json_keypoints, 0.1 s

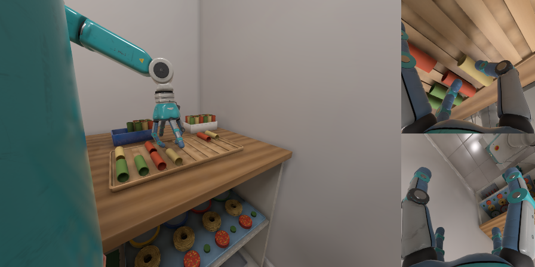R 451 -178 347, 0 0 -100, 0 100 0, 126, tips 0 -73 123, 72 0 123, 0 72 123, -72 0 123. L 323 455 59, -1 -11 -99, 99 -12 1, 33, tips 0 23 123, 96 0 108, 0 -23 124, -96 0 109. Base. Head 50 17. Camera 138 72 218, 61 74 -30, 77 -64 0
{"right": {"points": [450.7, -178.1, 466.9, 450.6, -251.1, 346.9, 450.5, -105.0, 346.9], "thumb": [0.0, -72.6, 123.2], "index": [72.4, 0.0, 123.3], "middle": [0.0, 72.4, 123.3], "ring": [-72.4, 0.0, 123.3]}, "left": {"points": [323.5, 467.8, 178.7, 348.7, 451.8, 59.5, 296.4, 458.4, 59.2], "thumb": [0.0, 23.0, 123.1], "index": [96.0, 0.0, 108.4], "middle": [0.0, -23.0, 123.5], "ring": [-96.0, 0.0, 108.5]}, "base": [0.0, 0.0, 0.000], "head": [0.880, 0.300]}

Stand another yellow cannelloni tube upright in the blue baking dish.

{"right": {"points": [450.4, -178.0, 467.0, 450.3, -251.0, 347.0, 450.3, -104.9, 347.0], "thumb": [0.0, -72.5, 123.2], "index": [72.3, 0.0, 123.3], "middle": [0.0, 72.3, 123.3]}, "left": {"points": [323.3, 467.7, 153.7, 344.5, 452.4, 34.5, 300.5, 457.8, 34.2], "thumb": [0.0, 18.5, 123.1], "index": [96.1, 0.0, 108.3], "middle": [0.0, -17.5, 123.5]}, "base": [-0.1, 0.0, 0.000], "head": [0.878, 0.299]}
